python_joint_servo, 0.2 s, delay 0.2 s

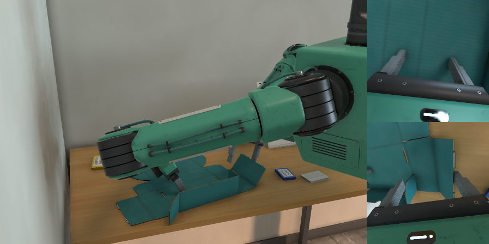R joints 85 33 -112 128 62 -60 121, 400 -50 78, 10 26 -96, -32 -91 -28, 101. L joints 70 45 -96 96 100 -59 -67, 534 156 18, -16 -43 -89, -94 35 0, 90. Torso joints 665. Base. Camera -217 959 649, 63 -70 -34, -75 -66 0
right.servo_j([1.489, 0.584, -1.956, 2.241, 1.080, -1.042, 2.119])
right.gripper.move(0.101)
left.servo_j([1.220, 0.789, -1.668, 1.680, 1.738, -1.029, -1.178])
left.gripper.move(0.090)
torso.move(0.665)
base.move(0.000, 0.000, 0.000)

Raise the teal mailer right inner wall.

right.servo_j([1.454, 0.448, -1.923, 2.117, 1.084, -1.027, 2.141])
right.gripper.move(0.100)
left.servo_j([1.201, 0.779, -1.680, 1.667, 1.723, -1.012, -1.189])
torso.move(0.664)
